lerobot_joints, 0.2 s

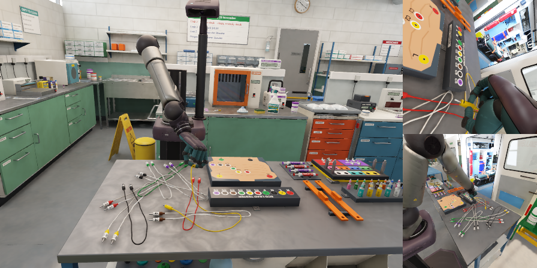R joints 34 35 45 111 21 7 -88, 563 96 110, 31 -12 -94, 50 86 5, 1, tips 18 35 106, 19 56 108, 7 45 63, -10 43 55, -22 42 51. Torso joints 700. Base. Camera 1384 43 506, -95 9 -30, 7 100 5
{"j1.pos": 33.9, "j2.pos": 34.9, "j3.pos": 45.1, "j4.pos": 111.4, "j5.pos": 20.7, "j6.pos": 6.8, "j7.pos": -87.9, "grip.pos": 1, "thumb_x.pos": 18.3, "thumb_y.pos": 35.0, "thumb_z.pos": 105.9, "index_x.pos": 19.3, "index_y.pos": 55.9, "index_z.pos": 108.1, "middle_x.pos": 6.5, "middle_y.pos": 45.3, "middle_z.pos": 62.5, "ring_x.pos": -10.1, "ring_y.pos": 43.4, "ring_z.pos": 55.4, "little_x.pos": -21.9, "little_y.pos": 41.6, "little_z.pos": 51.0, "t1.pos": 699.6, "forward.pos": 0.0, "left.pos": 0.0, "turn_left.pos": 0.0}

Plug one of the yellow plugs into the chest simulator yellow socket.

{"j1.pos": 17.2, "j2.pos": 26.9, "j3.pos": 33.2, "j4.pos": 118.8, "j5.pos": 29.5, "j6.pos": -9.5, "j7.pos": -81.6, "grip.pos": 0, "thumb_x.pos": 19.3, "thumb_y.pos": 44.0, "thumb_z.pos": 100.9, "index_x.pos": 20.3, "index_y.pos": 46.9, "index_z.pos": 103.1, "middle_x.pos": 6.5, "middle_y.pos": 45.3, "middle_z.pos": 61.9, "ring_x.pos": -10.2, "ring_y.pos": 43.7, "ring_z.pos": 55.1, "little_x.pos": -21.4, "little_y.pos": 41.4, "little_z.pos": 51.3, "t1.pos": 699.6, "forward.pos": 0.0, "left.pos": -0.1, "turn_left.pos": 0.0}
